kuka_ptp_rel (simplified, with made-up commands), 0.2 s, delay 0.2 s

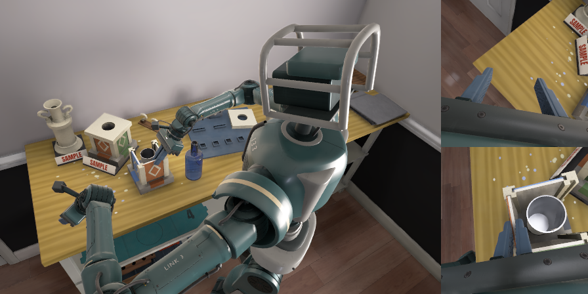R joints 68 28 -82 100 -116 54 10, 489 29 138, 28 53 -80, 89 -46 0, 6. L joints 76 72 -88 112 -131 55 57, 534 354 181, 64 5 -76, 8 -100 0, 70. Torso joints 487. Base. Camera -35 585 968, 31 -64 -70, -86 -51 9

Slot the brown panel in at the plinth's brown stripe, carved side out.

; hold
